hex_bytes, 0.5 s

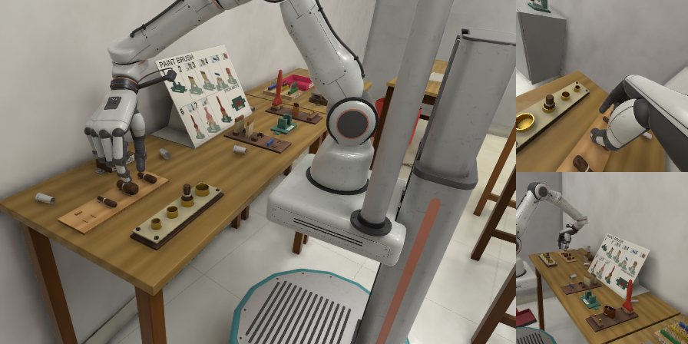R -272 447 757, 18 98 -10, -21 -7 -98, 24, tips 21 34 176, 21 99 178, 9 61 105, -14 57 93, -30 55 84. Base. Camera 535, 4 49 87, 100 -8 0

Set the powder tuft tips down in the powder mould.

58D6FA8687DB98FB44D3180080080080080080080180680C800800800800800800800800800
